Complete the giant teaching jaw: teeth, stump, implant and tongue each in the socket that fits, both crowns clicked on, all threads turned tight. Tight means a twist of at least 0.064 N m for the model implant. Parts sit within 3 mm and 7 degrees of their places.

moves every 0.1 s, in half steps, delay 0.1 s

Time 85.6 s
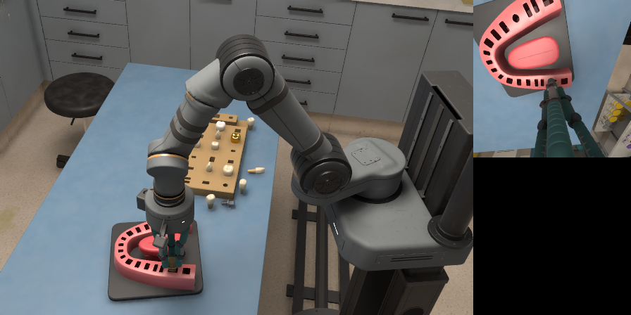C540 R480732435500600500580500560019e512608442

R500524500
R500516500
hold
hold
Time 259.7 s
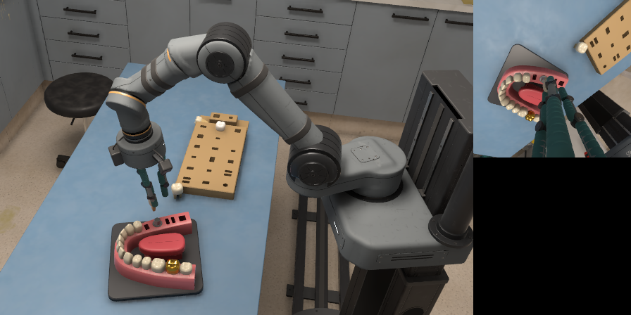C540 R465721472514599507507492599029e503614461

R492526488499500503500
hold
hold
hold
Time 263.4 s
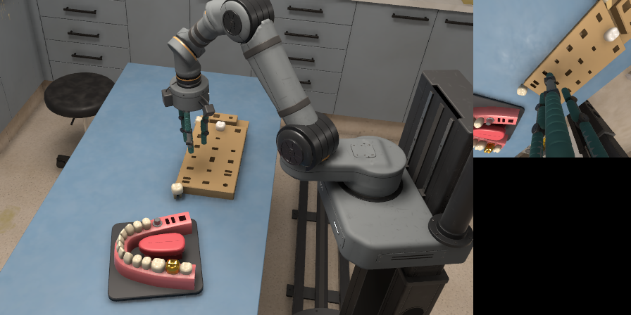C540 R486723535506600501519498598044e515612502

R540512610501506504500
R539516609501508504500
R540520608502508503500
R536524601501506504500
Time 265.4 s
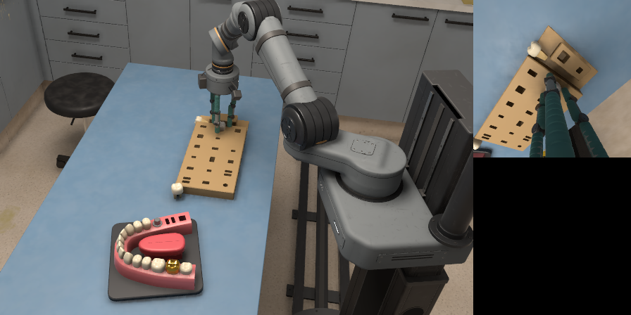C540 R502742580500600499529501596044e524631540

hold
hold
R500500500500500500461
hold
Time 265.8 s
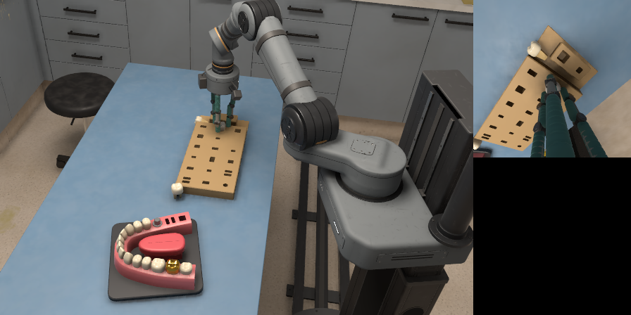C540 R502742580500600499529501596033e524631539

hold
hold
hold
R500498500
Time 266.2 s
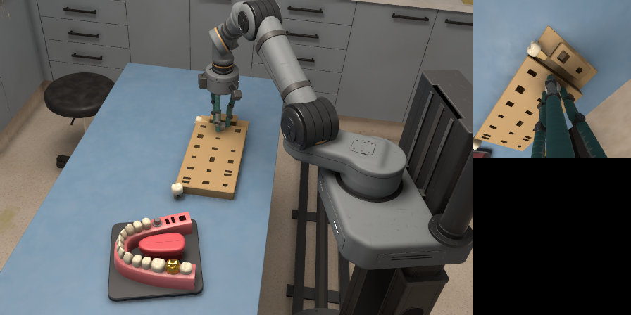C540 R502742580500600499529501596032e524631539

R500488500
R499476496
R491466472500498500500
R481460443500494500500
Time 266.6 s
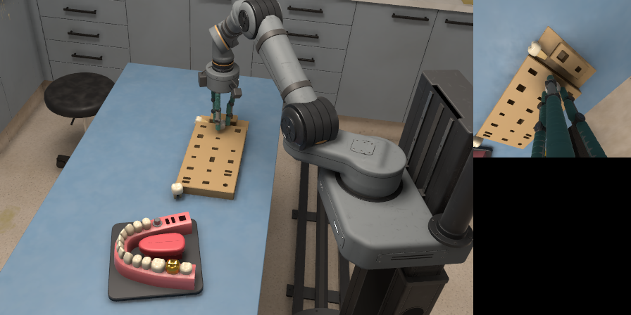C540 R502739580500600499529501596032e525629539

R470464412500492500500
R464472392499492498500
R463480383499492498500
R462484381499494498500
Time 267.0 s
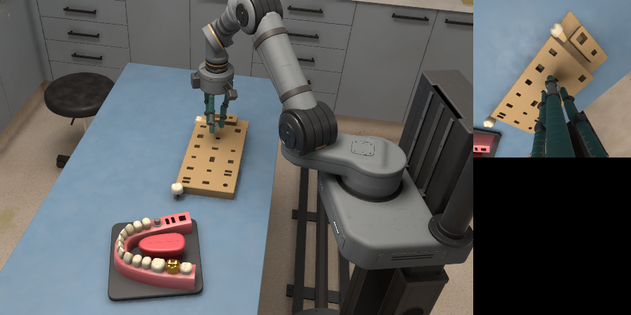C540 R496732563499600500524500597032e522620525

R462486381499494498500
R461488380499492498500
R462492381497492499500
R461494384497494499500
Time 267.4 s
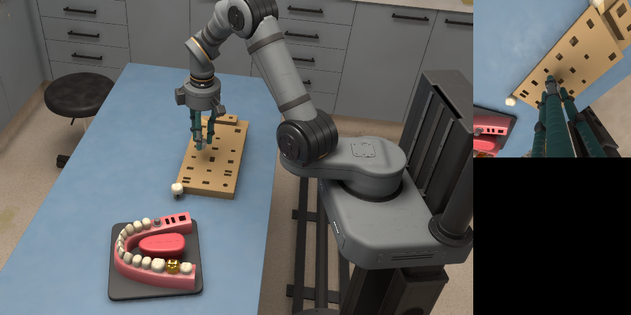C540 R488728538500600500519500598032e517613506

R461494384497494499500e483492417
R462494381499492498500
R462496381500492500500
R460498382500492500500
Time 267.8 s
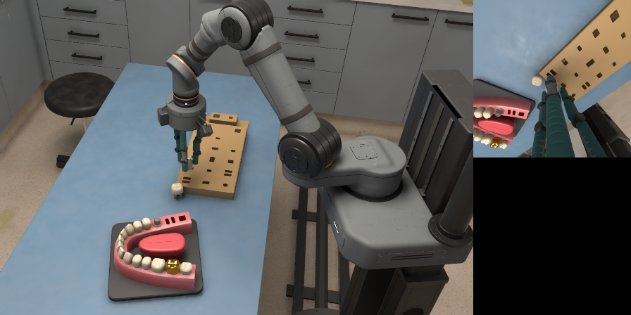C540 R480727513501600500514500599032e513611488

R460502382498492501500
R461502384498492501500
R465506393498492501500
R468508408498494501500
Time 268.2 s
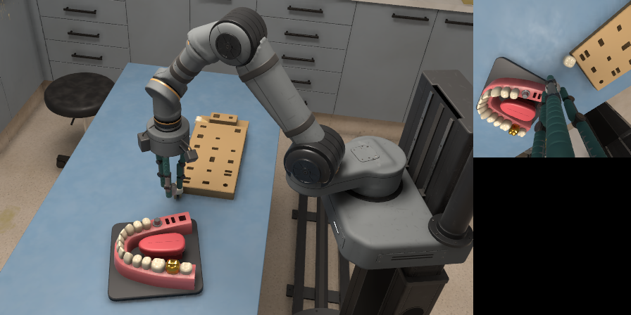C540 R472727487501600500508500600032e510610472

R476512432498494501500
R482514452498494501500
R491510475
hold
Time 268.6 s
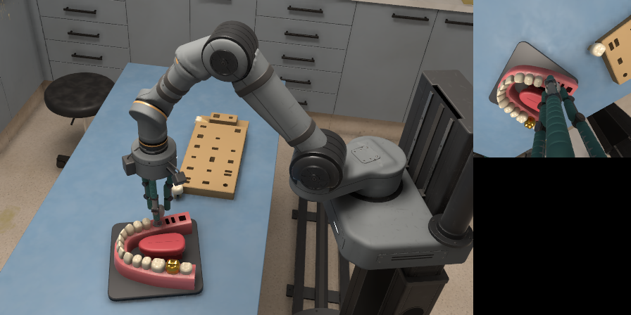C540 R467730471501600500504500600032e506613462

hold
hold
hold
R502506499499500496500
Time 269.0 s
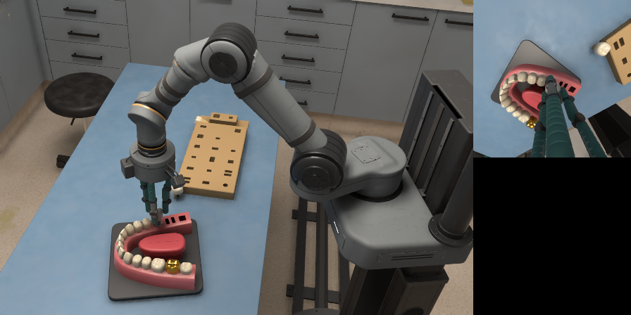C540 R466730470500600499503501600032e506613462

R502512499500500493500
R500516500
R499516498499500498500
R500518500
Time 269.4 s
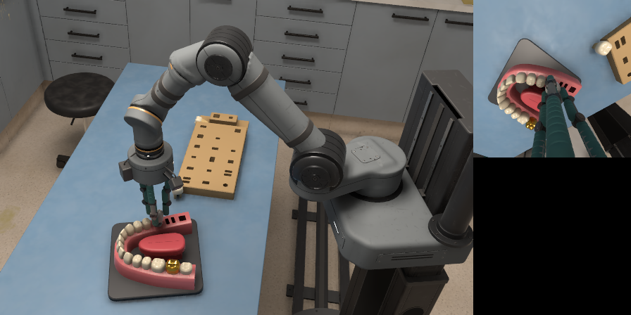C540 R466732470504600499503501600032e504615462

R500518500
R502514499
R500510500
hold
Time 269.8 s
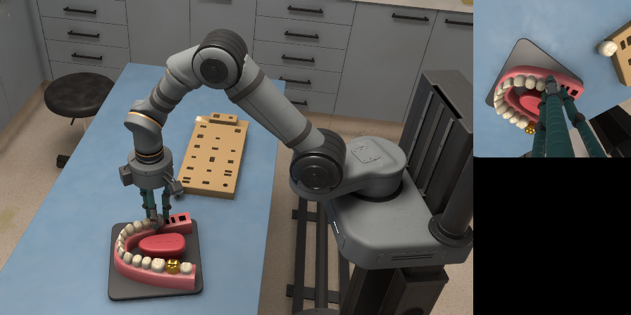C540 R466735470504600499503501600032e502617463

hold
R500502500
R502496499
hold
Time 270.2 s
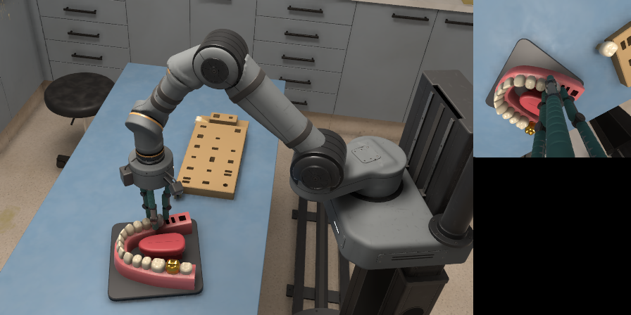C540 R466735470503600499503501600032e502616463

hold
R500498500
R500500500501500497510
R500502500501500497507
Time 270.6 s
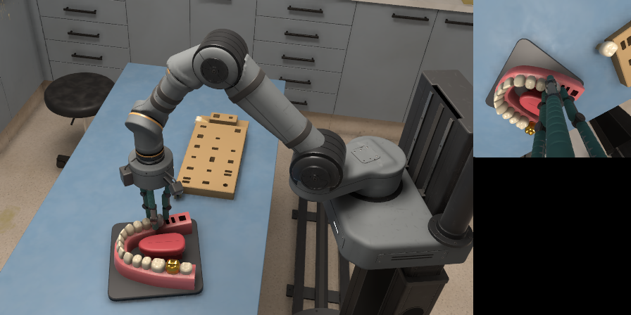C540 R466735470503600499503501600032e502616463

hold
hold
R501496502
R500478500
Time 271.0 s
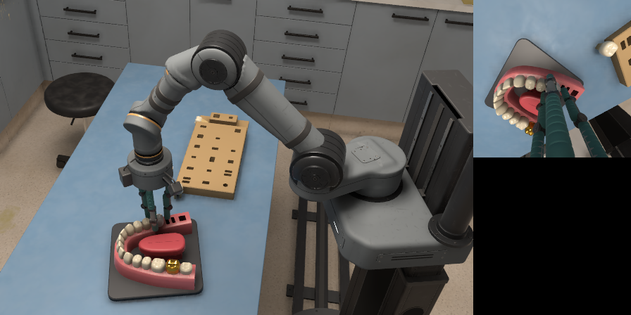C540 R466736470504600499503501600039e502617463

R502460503500502500509
R507450522501504502500
R515450548501508502500
R525466577498510501500
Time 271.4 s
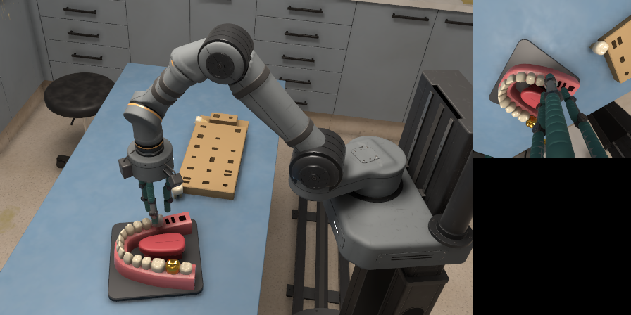C540 R467728472503600500505500600043e506613463

R530484600500512500500
R534504609501512502500
R535518607501512502500
R530534593501510502500
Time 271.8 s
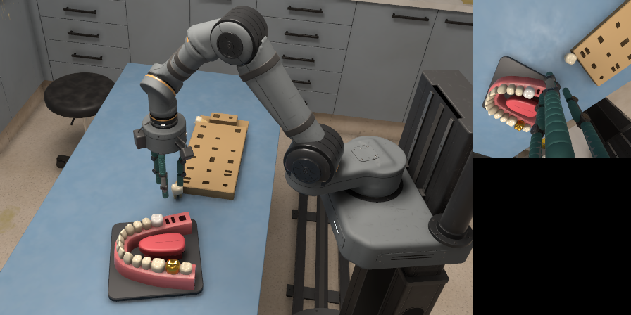C540 R473724491502600499513500599048e511609474

R523544574501510502500
R514548546
R508542523502504499500
R504526509
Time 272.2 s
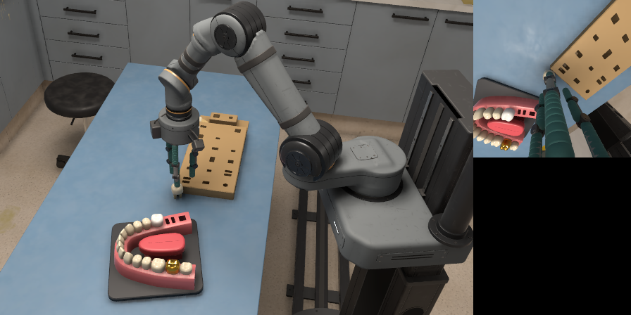C540 R478733507501600499520501598048e510613487

R499508503
R500500500501500502500
hold
hold
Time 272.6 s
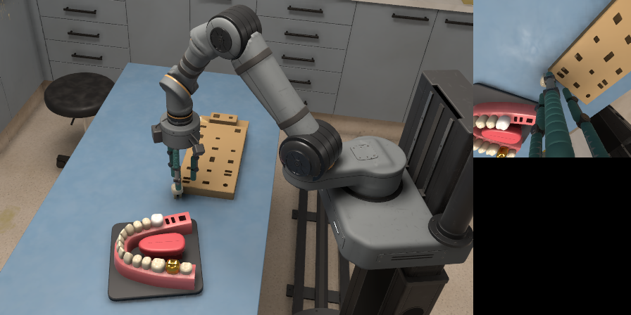C540 R478736509501600500521500598048e508615489

R497520499
R497538499
R497532499
R498516501500498500485
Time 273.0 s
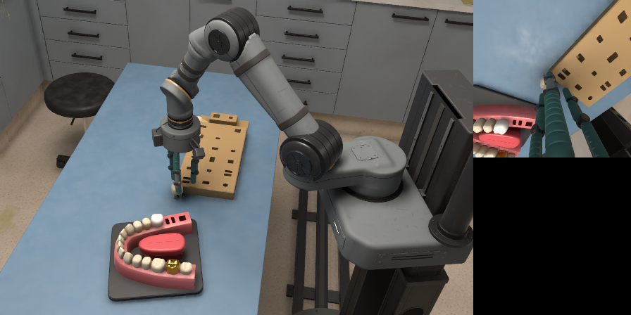C540 R478740508501600500521500598048e507618490

hold
hold
hold
hold
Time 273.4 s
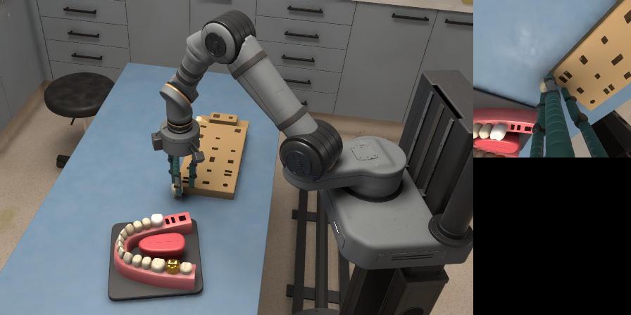C540 R478742509501600500520500598037e506619490

hold
hold
R502490499500500500496
R501474494
R500454478
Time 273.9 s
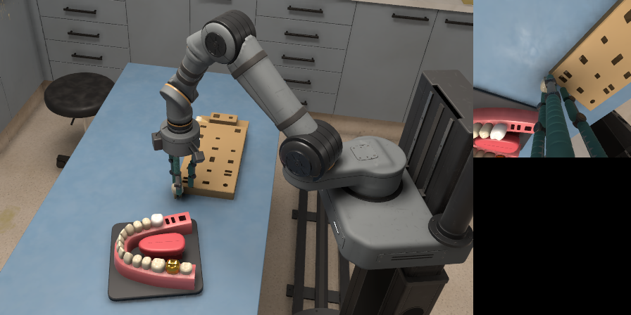C540 R478741509501600500520500598035e506618490

R499440455500498500500
R499440419
R498452393500498500500
R498470389499496498500
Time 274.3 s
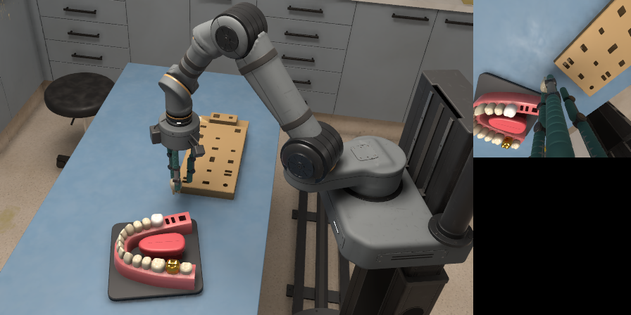C540 R478730499500600500519500598035e511610480

R497484401499496498500
R497498423
R498508446
R500508471497498499500
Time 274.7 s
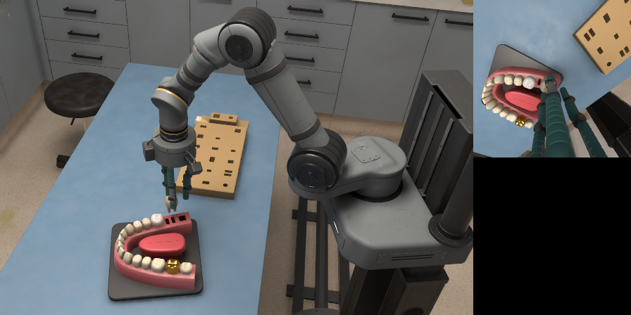C540 R478726478500600500517499599035e514607465

hold
R500502500
hold
hold
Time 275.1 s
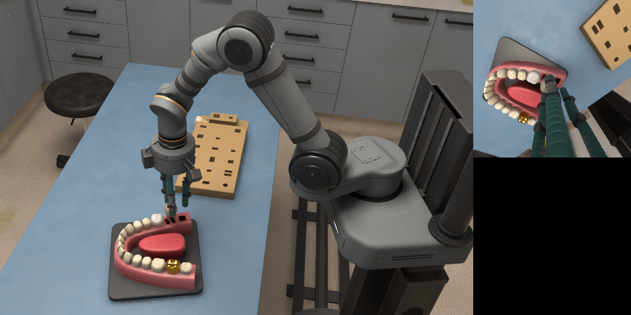C540 R478727475501600499516501599035e514607464

R497506499501500502500
R496514501
R497518499
R500516500
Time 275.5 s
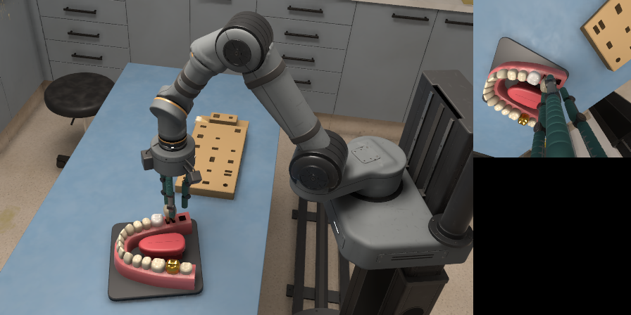C540 R477728474500600500516500599035e513608464

R500522500
R500526500e491520497
R498522501e492516498
R500514500
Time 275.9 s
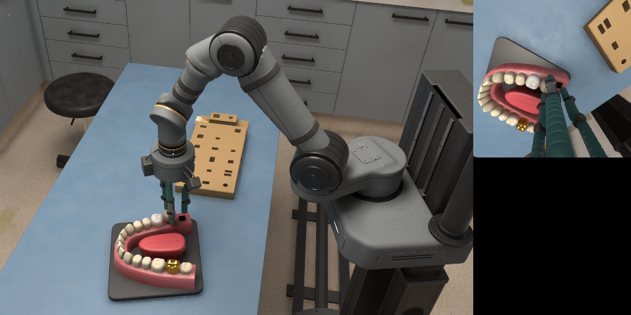C540 R477733474500600499516501599035e510611464

hold
R500502500
hold
hold
R500502500500500500510
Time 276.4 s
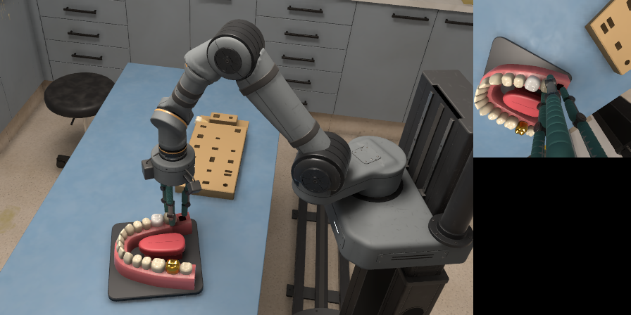C540 R477735474500600500516500599035e509612464

R500502500500500500507
hold
hold
R500490500
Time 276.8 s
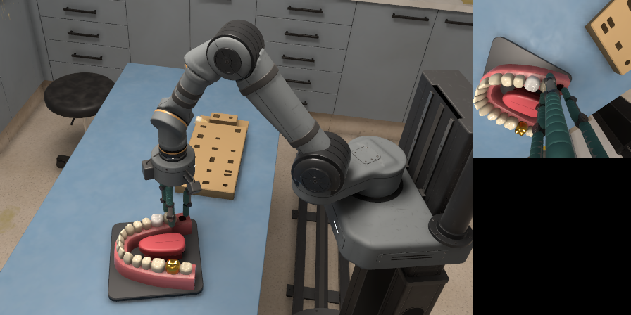C540 R477735474500600500516500599042e509612464

R500474500
R500460514500498500500
R499452539502496499500
R499454570500494500497
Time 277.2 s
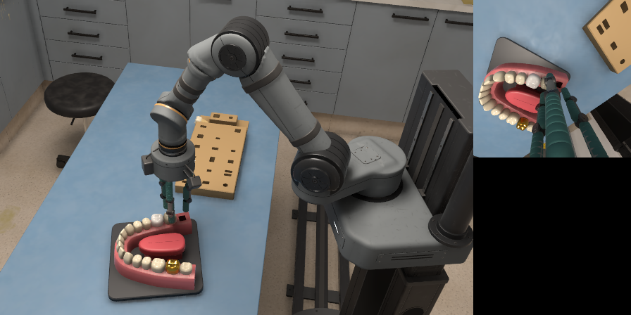C540 R477730475500600500515500599042e512609464

R499466599499490498500
R498478619499488498500
R498486626500488500497
R499494625500488500500
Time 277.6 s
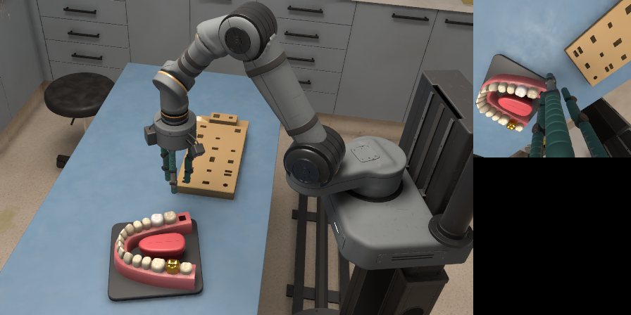C540 R476722495500600500509500600041e514607475

R498498624500488500500
R497502625500488500500
R498506626500488500500
R498510624501488502500
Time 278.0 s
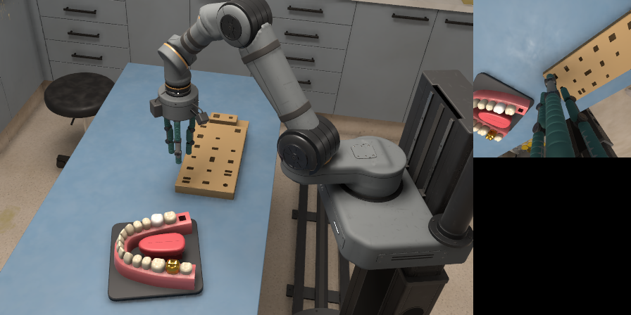C540 R476722522500600499500501600039e513611494

R498514624501488502500
R498518624501488502500
R495522623501488502500
R495530623501488502500
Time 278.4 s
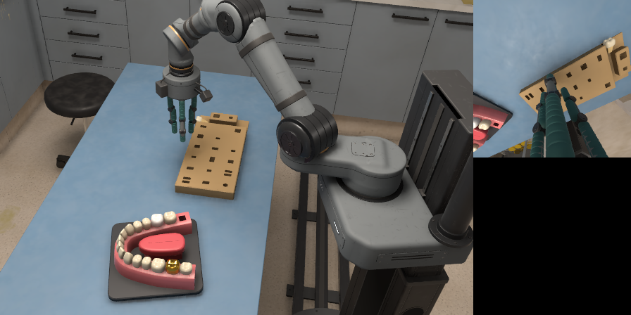C540 R475725548501600499490502600039e511619514

R496536620501488502500
R498544609503488501500
R497550593504490502500
R497554567502492503500
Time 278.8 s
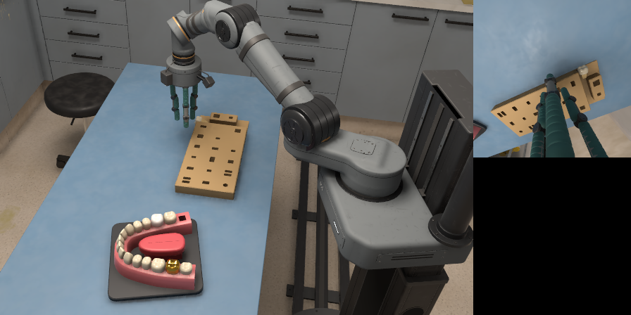C540 R475732573502600498481502598039e511635534

R496550541
R496538519
R494518506
hold
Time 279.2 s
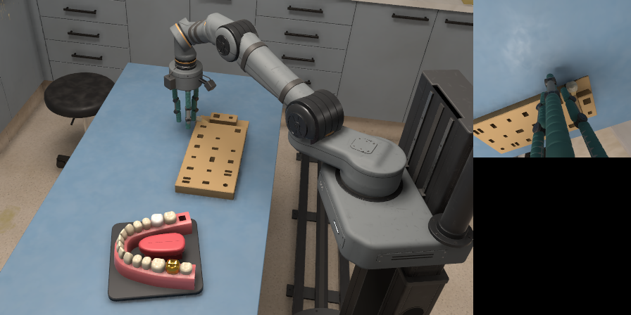C540 R475742584501600498478502597039e511648543

hold
hold
R500520500
R500536500
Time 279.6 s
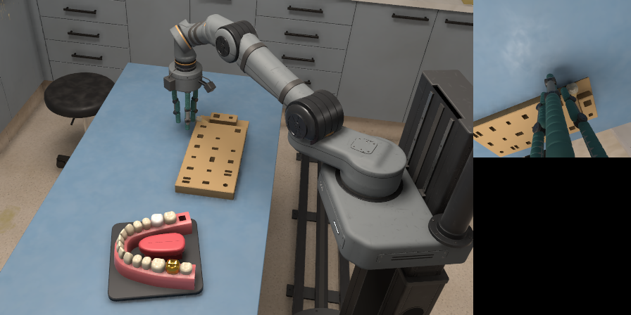C540 R475743584500600499478501597039e511648543

R500532500
R498518501
R501506509
R502502518
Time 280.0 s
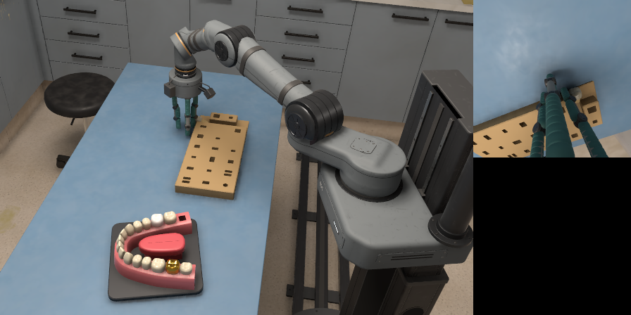C540 R475749584500600499478501597039e510652543

R504500524
R503498522
R502492511
R500482500
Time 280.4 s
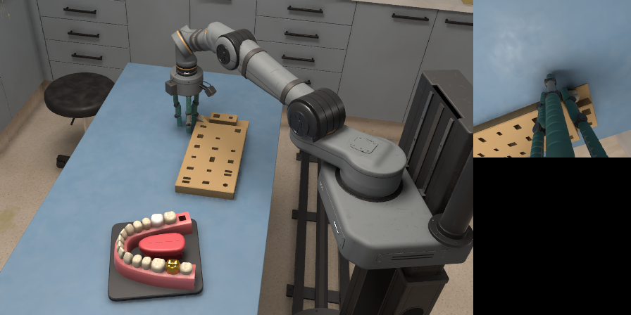C540 R475749588500600499478501598039e512656546

R499464496
R499450498
R500464500
hold
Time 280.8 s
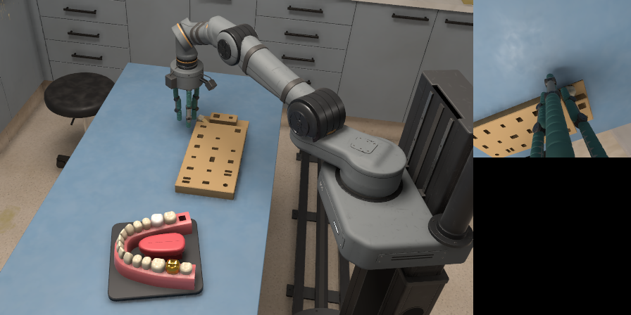C540 R475742588500600500478500597039e512651545

hold
R500500500
R500494500
R502470499
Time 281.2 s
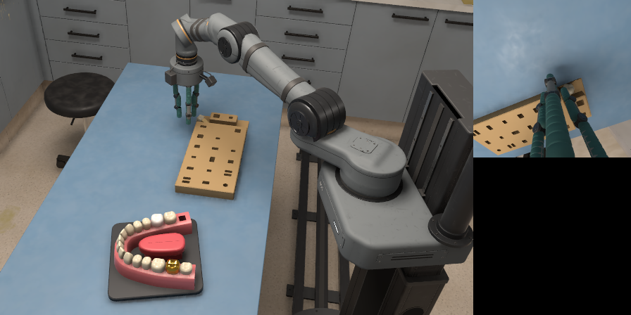C540 R475740588500600499478501597039e512650545

R502442499
R501428502
R502426499
R502428499
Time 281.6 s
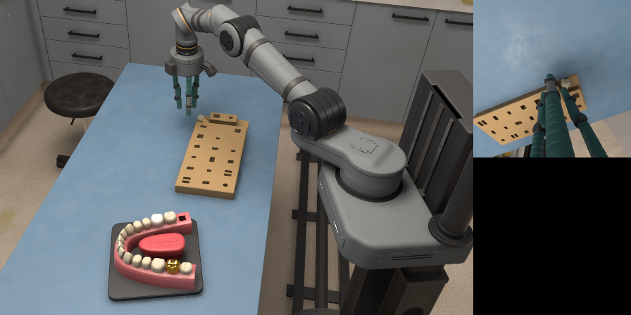C540 R475730588500600500478500597039e514644545

R501434497
R502460499
R502488499
hold
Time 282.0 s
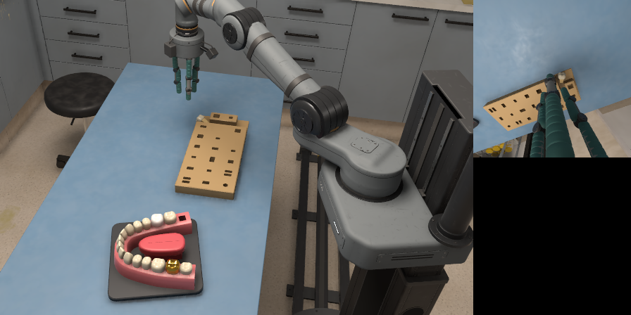C540 R475717588500600500478500597039e515640544

hold
R500500500 B500499501
B498492509
B494478524
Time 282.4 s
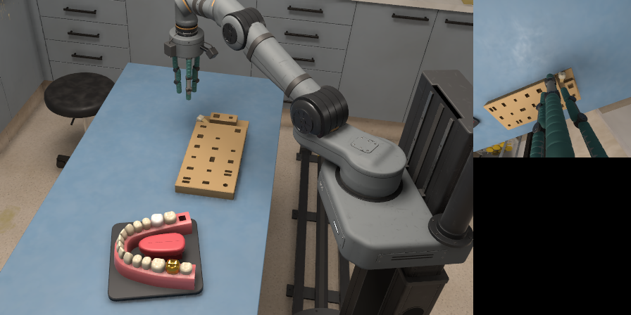C540 R475717588500600499478501597039e515640545

B490463540
B486452552
B483448558
R500500500 B481449557
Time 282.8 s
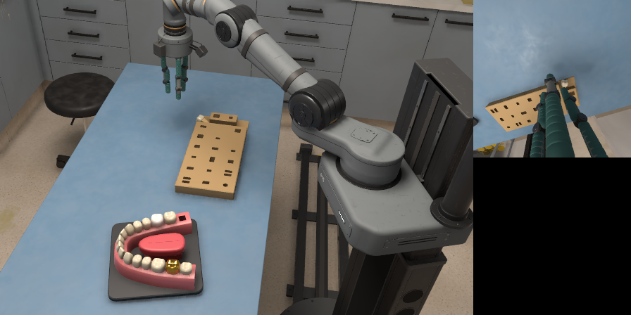C540 R465717588500600499468501595039e509640549

B481457549
B485470536
B492485520
hold
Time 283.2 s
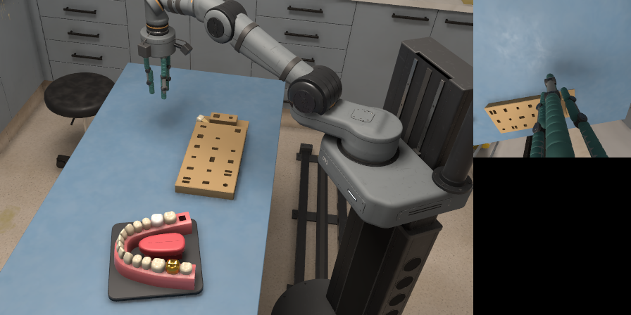C540 R454717587500600499454501589039e504641554

hold
hold
hold
hold
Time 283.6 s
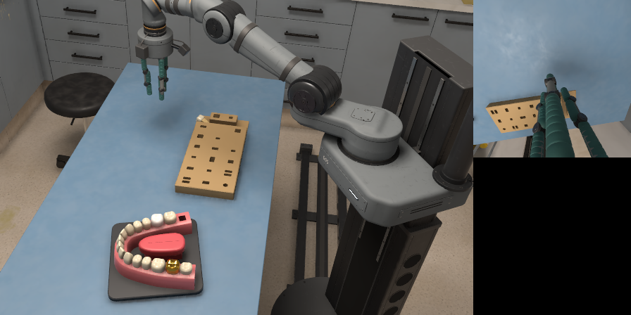C540 R453717585500600499453501588039e503641554

hold
hold
R508496504500514500531
R519494511500528500500
